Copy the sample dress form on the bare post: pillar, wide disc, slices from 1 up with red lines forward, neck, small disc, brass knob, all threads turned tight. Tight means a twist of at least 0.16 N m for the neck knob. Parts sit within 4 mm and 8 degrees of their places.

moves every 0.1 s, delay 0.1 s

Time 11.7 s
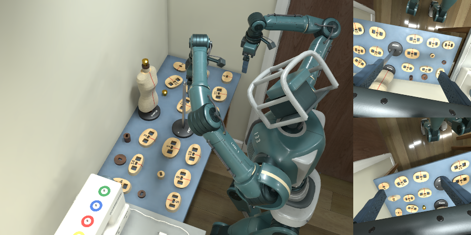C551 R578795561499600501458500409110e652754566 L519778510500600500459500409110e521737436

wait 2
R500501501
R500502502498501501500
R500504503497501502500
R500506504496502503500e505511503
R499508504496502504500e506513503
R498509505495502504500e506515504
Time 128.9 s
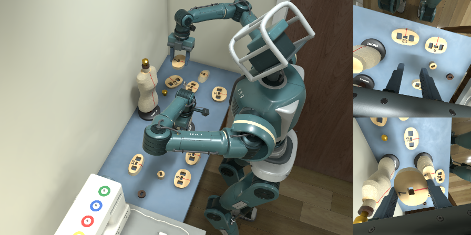C551 R503805572491598480593501464057e573769619 L508837499500600500465500406032e483758432

R510481451500500500500
R509490457
R508497463
R507504471e488495493
R506509479e492498495
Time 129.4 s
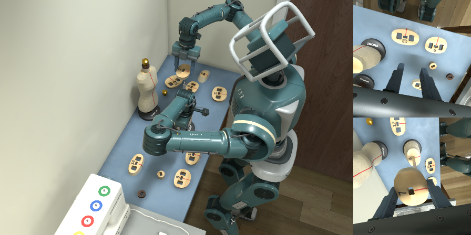C551 R508799549491598480593501464057e562765614 L508837499500600500465500406032e483758432

R504512489
R502513496
R500508500
hold
hold
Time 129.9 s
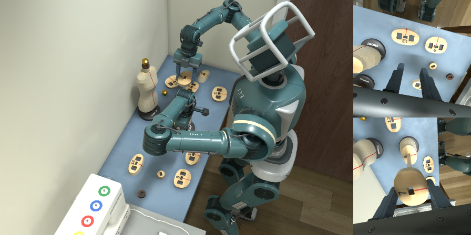C551 R509804545491598480593501464057e560766613 L508837499500600500465500406032e483758432

R499502500500500500496
R499504500499500500508
R499508500
R500511500
R500513500
R500514500
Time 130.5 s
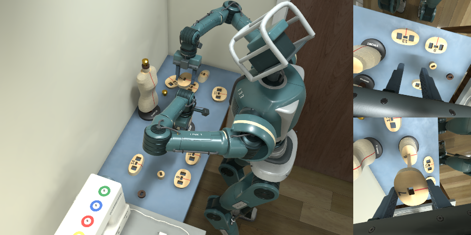C551 R509807545491597479593500463058e560767613 L508837499500600500465500406032e483758432

R500516499496499502500
R500519499490500504500
R500521499480500507500
R499522498472500510500
R499522497468500512500
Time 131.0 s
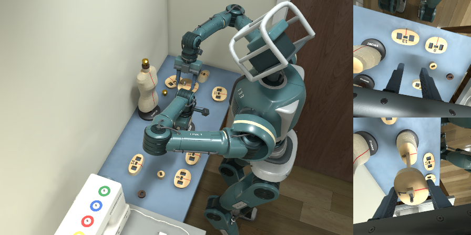C551 R509815545486593466593500464058e568775617 L508837499500600500465500406032e483758432

R500523499471500511508
R500531501e525517503
R500541502498500501500e504511498
R500547501504500499500
R500546501
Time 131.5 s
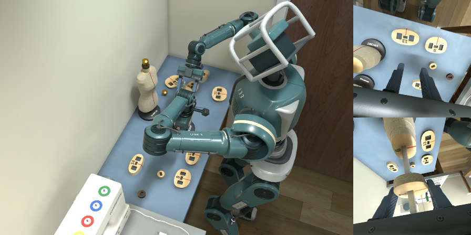C551 R508830544475572436593501464058e585787621 L508837499500600500465500406032e483758432

R500540501
R500532501
R500523501
R500516501
R500508501
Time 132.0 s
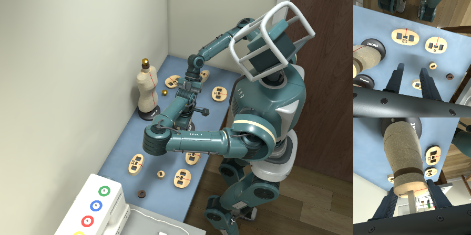C551 R508849545475574437593501464058e584795619 L508837499500600500465500406032e483758432

R500503501
hold
hold
R500500500500500500500
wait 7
R500500500500500500514
hold
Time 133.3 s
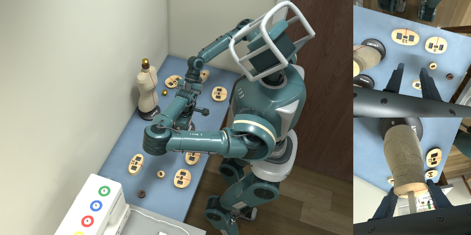C551 R508851545475574437593501464058e584795619 L508837499500600500465500406032e483758432

hold
hold
R500499501
R501496504
R503491509
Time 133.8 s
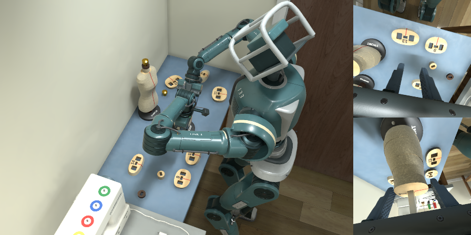C551 R508851545475574437593501464072e584795619 L508837499500600500465500406032e483758432

R506482516501500499500
R506477523502500499500
R501482530504501498500
R495493536507501497500
R492505543511501496500
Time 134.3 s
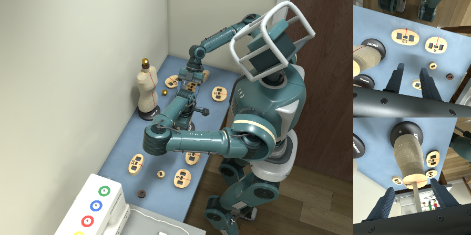C551 R510843556476577441593501463072e589790621 L508837499500600500465500406032e483758432

R492514548514502495505
R496520550515502494500
R500524548515502493500
R504527546516502493500e495496500
R507529545517502493500
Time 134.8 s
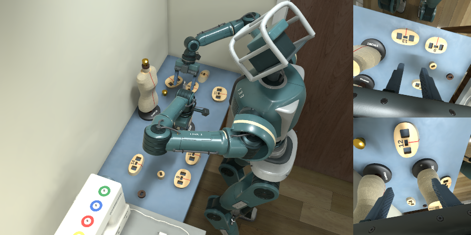C551 R508852581483591462592500460077e588788622 L508837499500600500465500406032e483758432

R512529543516502493500
R516531541516502493500
R519532539515502493500
R519531538514502494500
R518528534512502494500
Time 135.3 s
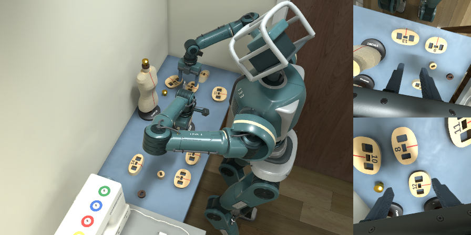C551 R515867602495599489590500457077e588788621 L508837499500600500465500406032e483758432

R515524529509501496500
R510517521505501498500
R507510514502501499500
hold
R501501502
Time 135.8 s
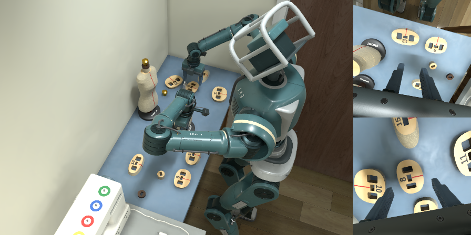C551 R522877614500600499589500455077e589791621 L508837499500600500465500406032e483758432

hold
hold
R498507500
R498515501500500501500
R498522501
R499524502500501501500
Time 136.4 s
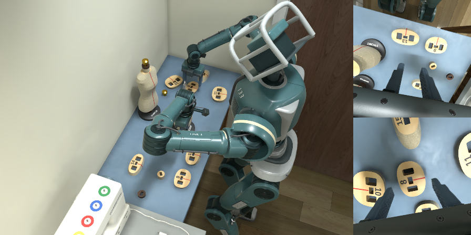C551 R521881615499600500589500455077e588792621 L508837499500600500465500406032e483758432

R499523500e491508496
R500519500
R499513500
R501509500
hold
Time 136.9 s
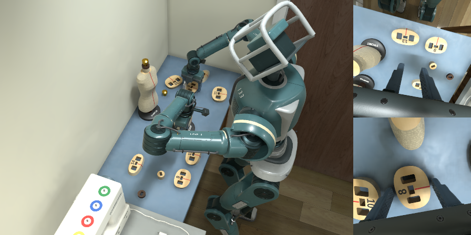C551 R521891615499600499589501454077e585796619 L508837499500600500465500406032e483758432

hold
R499500500
R499500500500500500497
R500500500
R500500500500500500497
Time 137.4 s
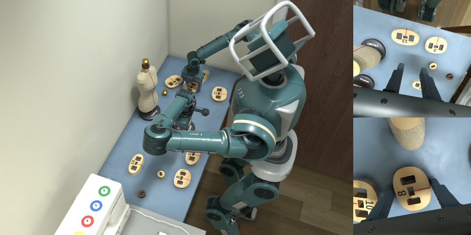C551 R521891615499600499589501454074e585797619 L508837499500600500465500406032e483758432

hold
R500500500500500500497
hold
R500500500500500500497
hold
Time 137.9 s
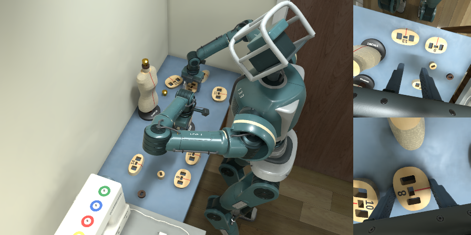C551 R521891615499600500589501454065e585797619 L508837499500600500465500406032e483758432

R500500500500500500497
hold
R500500500500500500497
hold
R500497500
R500491500500500500497
R499481498
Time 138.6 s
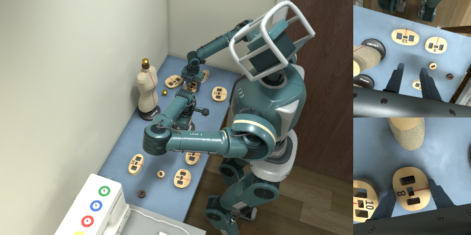C551 R521891615499600499589501454063e585796619 L508837499500600500465500406032e483758432

R498470493
R495461486
R493456479
R491453476
R492452474
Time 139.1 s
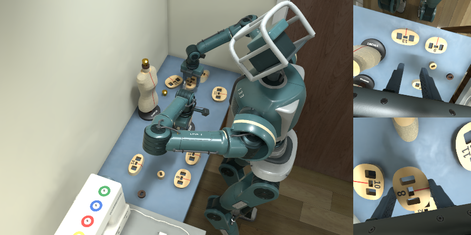C551 R519875609498600500589501454062e588791621 L508837499500600500465500406032e483758432

R492453474500499500500e494486502
R493453474e491486501
R492453474500498499500e488487500
R493453474500498499500e486487499
R493453474500498500500
